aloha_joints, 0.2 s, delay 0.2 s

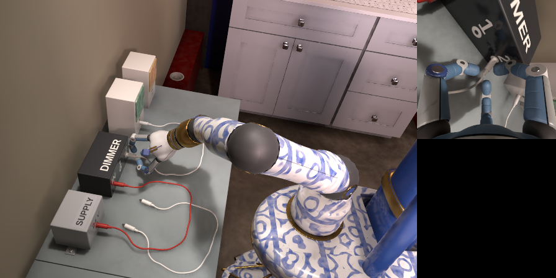R joints -31 52 -66 127 131 49 -50, 574 -174 34, 72 -16 -68, 14 -92 37, 27, tips 0 -22 132, 19 11 132, -19 11 133. Torso joints 463. Base. Camera 450 620 904, -7 -71 -70, -99 0 11
[-0.549, 0.914, -1.146, 2.219, 2.288, 0.862, -0.865, 0.19, 0.000, -0.022, 0.132, 0.019, 0.011, 0.132, -0.019, 0.011, 0.133, 0.463, 0.000, 0.000, 0.000]

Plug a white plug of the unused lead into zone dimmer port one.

[-0.755, 0.762, -1.239, 2.333, 2.197, 0.707, -0.794, 0.19, 0.000, -0.022, 0.133, 0.019, 0.011, 0.132, -0.019, 0.011, 0.133, 0.463, 0.000, 0.000, 0.000]
